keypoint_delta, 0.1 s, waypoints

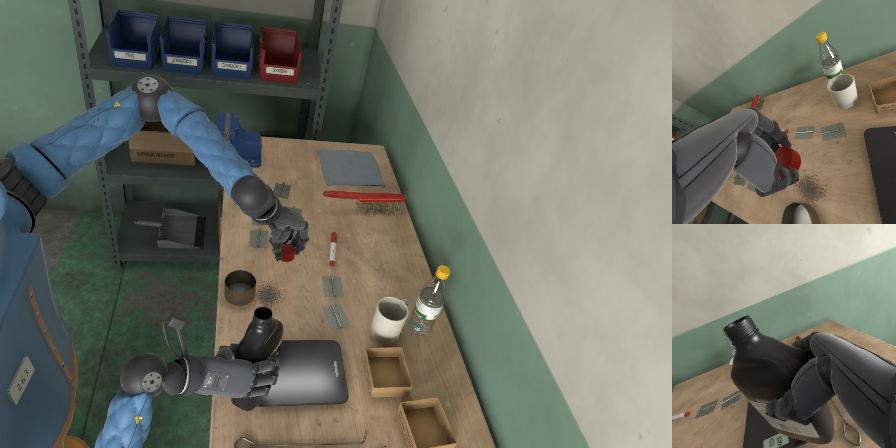R -16 832 572, 36 53 77, 92 -5 -39, 50, tips 17 13 124, 27 80 125, 6 80 124, -15 79 121. L 22 805 845, -1 100 -1, -73 -1 -68, 30, tips 18 -24 123, 26 -69 125, 6 -70 124, -14 -63 121. Camera 1028, 11 64 76, 99 -17 0

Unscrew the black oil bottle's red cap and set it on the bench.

R521489478491507491469506514t506545485i498473494m500485496r500494499 L512547556512500512491500489t506460483i498527490m500516494r500500500
